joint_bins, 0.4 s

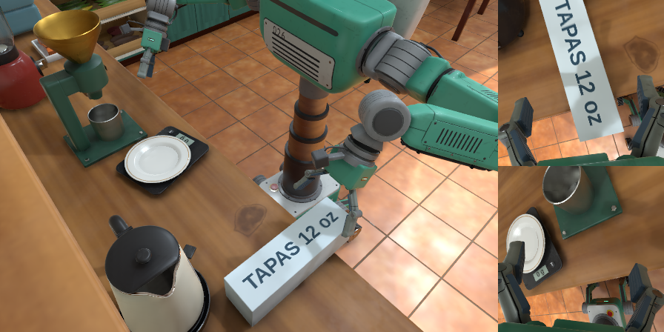R joints 67 61 124 133 66 79 101, 481 -247 129, 56 27 -79, -38 -75 -53, 116. L joints 135 88 62 135 81 81 46, 413 431 160, 50 0 -87, -2 -100 -2, 116. Torso joints 300. Camera 753 672 731, -39 -55 -74, -81 59 -1

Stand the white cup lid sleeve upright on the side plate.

128 128 128 128 128 128 128 255 123 121 122 128 119 126 154 255 128
